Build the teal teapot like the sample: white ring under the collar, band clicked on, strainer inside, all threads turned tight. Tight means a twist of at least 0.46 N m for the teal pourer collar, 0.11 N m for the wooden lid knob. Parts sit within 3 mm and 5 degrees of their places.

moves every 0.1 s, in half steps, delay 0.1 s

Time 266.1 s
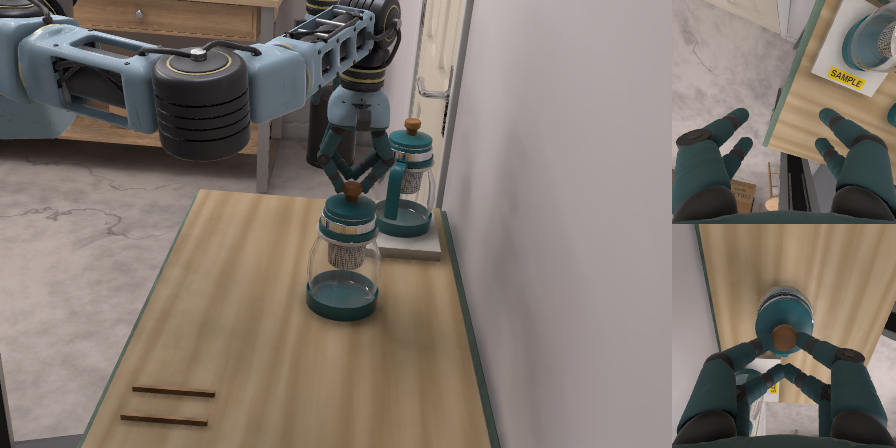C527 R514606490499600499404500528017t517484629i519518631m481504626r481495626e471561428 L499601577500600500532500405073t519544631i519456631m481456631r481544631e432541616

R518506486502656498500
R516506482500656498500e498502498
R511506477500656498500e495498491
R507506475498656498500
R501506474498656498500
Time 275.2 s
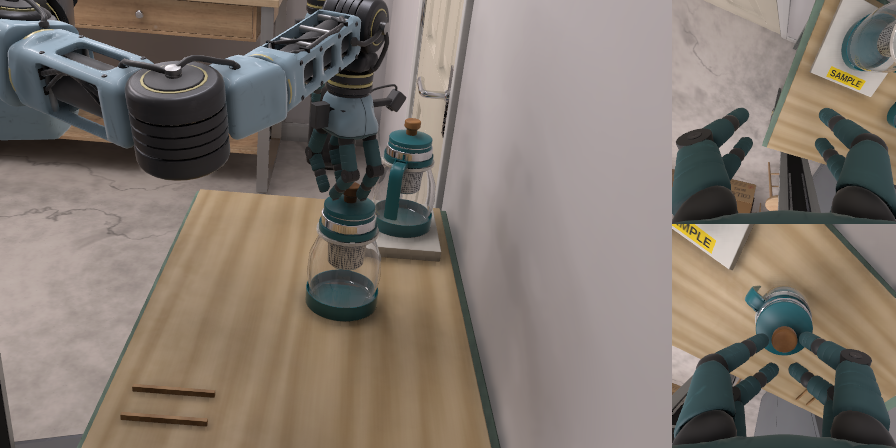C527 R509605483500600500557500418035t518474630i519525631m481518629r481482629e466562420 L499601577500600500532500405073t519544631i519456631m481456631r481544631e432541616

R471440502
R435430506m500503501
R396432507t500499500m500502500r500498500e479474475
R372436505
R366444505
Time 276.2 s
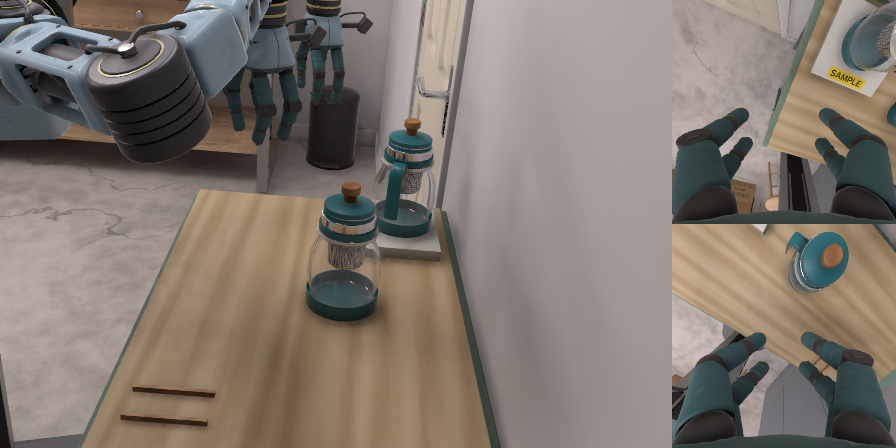C527 R479586484501600500557499418035t519474631i519526631m481525631r481474631e460556414 L499601577500600500532500405073t519544631i519456631m481456631r481544631e432541616

hold
hold
hold
hold
hold
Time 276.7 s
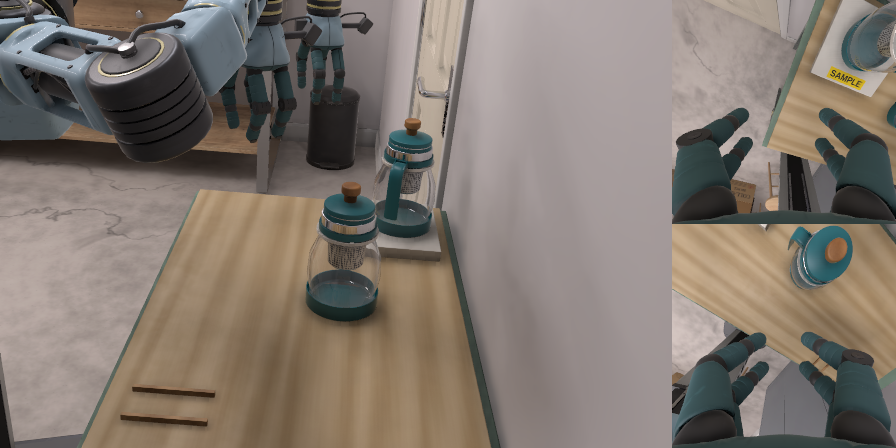C527 R479585484500600500557500418035t519474631i519526631m481525631r481474631e461556414 L499601577500600500532500405073t519544631i519456631m481456631r481544631e432541616

hold
hold
hold
hold
hold
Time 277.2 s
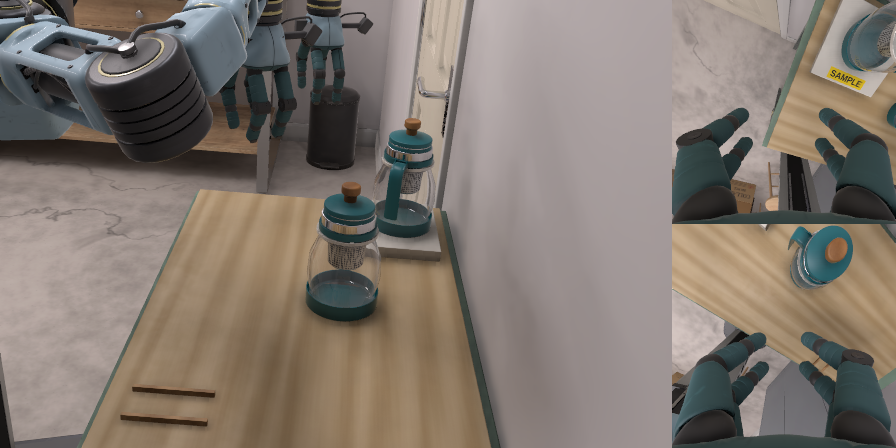C527 R479585484500600500557500418035t519474631i519526631m481525631r481474631e461556414 L499601577500600500532500405073t519544631i519456631m481456631r481544631e432541616

done
